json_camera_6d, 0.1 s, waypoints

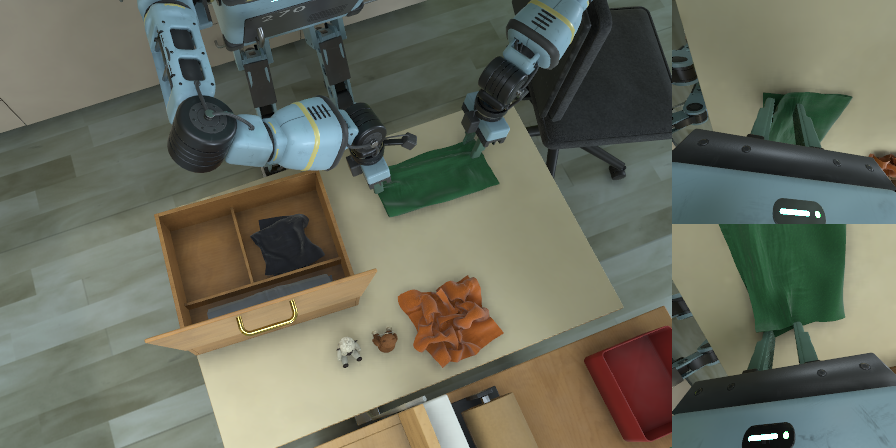R 85 -92 1306, 17 42 89, 34 83 -45, 28. L 302 -173 1336, -9 50 86, 34 83 -44, 28. Base. Camera 2017, 1 -34 -94
{"right": {"position": [0.085, -0.092, 1.306], "rotation": [0.926, -0.377, 0.000, 0.336, 0.827, -0.451], "gripper": 0.028}, "left": {"position": [0.302, -0.173, 1.336], "rotation": [0.938, -0.253, 0.238, 0.337, 0.831, -0.443], "gripper": 0.028}, "base": [0.000, 0.000, 0.000]}

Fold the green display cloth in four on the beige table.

{"right": {"position": [0.082, -0.107, 1.300], "rotation": [0.925, -0.379, 0.007, 0.342, 0.827, -0.447], "gripper": 0.034}, "left": {"position": [0.298, -0.187, 1.330], "rotation": [0.937, -0.258, 0.234, 0.338, 0.835, -0.434], "gripper": 0.034}, "base": [0.000, 0.000, 0.000]}
